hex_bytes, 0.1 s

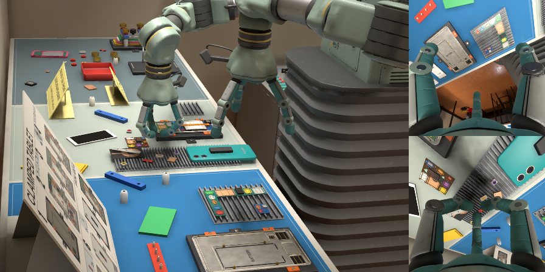R -78 637 1490, 0 100 0, 41 0 -91, 15, tips 0 -16 133, 14 8 133, -13 8 133. L 109 475 1203, 0 100 0, -22 0 97, 142, tips 0 82 147, 71 -41 147, -71 -41 147. Base. Camera 696, 2 39 92, 100 -6 0

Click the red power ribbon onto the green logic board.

7AF8738037F57FF868E408008008008008008008008008008007FB801800800800000800800800800800800800800800800800800
